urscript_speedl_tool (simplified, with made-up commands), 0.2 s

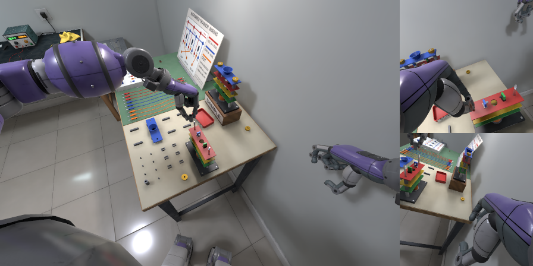R 320 402 152, -17 98 -3, -16 0 99, 30, tips 16 16 107, 16 78 108, 6 44 74, -10 40 66. L -32 396 355, 14 95 -26, -89 0 -46, 2, tips 15 -34 125, 16 -57 126, 7 -45 63, -10 -43 55. Base. Camera 604, 0 82 58, 100 0 0

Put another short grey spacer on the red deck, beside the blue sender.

right: speedl(in_tool([0.000, 0.000, 0.000, 0.00, 0.00, 0.00]), a=5)
right: rq_move(175)
right: set_thumb([0.000, 0.000, 0.000])
right: set_index([0.000, 0.000, 0.000])
right: set_middle([0.000, 0.000, 0.000])
right: set_ring([0.000, 0.000, 0.000])
left: speedl(in_tool([-0.016, -0.042, 0.029, 0.02, 0.00, -0.07]), a=5)
left: rq_move(254)
left: set_thumb([0.000, 0.000, 0.000])
left: set_index([0.000, 0.000, 0.000])
left: set_middle([0.000, 0.000, 0.000])
left: set_ring([0.000, 0.000, 0.000])
set_base([0.000, 0.000, 0.00])
